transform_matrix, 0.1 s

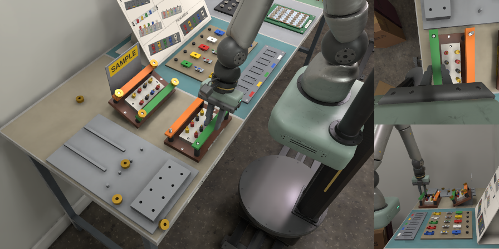R 262 311 73, 1 26 -97, 100 -1 0, 21. Base. Camera 18 841 755, 34 -54 -77, -84 -55 2
matrix: 0.005 1.000 0.006 0.262 0.965 -0.007 0.260 0.311 0.260 0.005 -0.965 0.073; gripper: 0.021
base: 0.000 0.000 0.000

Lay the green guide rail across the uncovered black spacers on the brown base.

matrix: 0.005 1.000 0.007 0.262 0.965 -0.007 0.260 0.311 0.261 0.005 -0.965 0.068; gripper: 0.011
